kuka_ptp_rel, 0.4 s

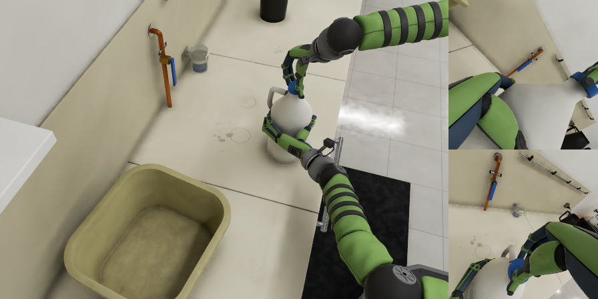R joints -13 33 5 74 -57 68 76, 725 -205 269, -1 0 -100, 72 -69 0, 40, tips 20 12 147, 22 68 144, 5 66 144. L joints 9 74 48 93 -11 -38 28, 728 -210 143, 23 -97 -7, -97 -23 0, 112, tips 16 28 140, 22 -99 144, 6 -99 145. Torso joints 475. Camera 652 683 1039, 19 -61 -77, -95 -31 0

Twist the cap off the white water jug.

R: PTP_REL {A1 11.47, A2 -3.59, A3 9.59, A4 3.90, A5 9.90, A6 -15.84, A7 -34.41}
R: GRIP(25.1)
R: SET_thumb({thumb_x -1.6, thumb_y -0.7, thumb_z -0.2})
L: PTP_REL {A1 0.07, A2 0.08, A3 0.04, A4 -0.12, A5 -0.09, A6 0.15, A7 0.05}
L: GRIP(94.9)
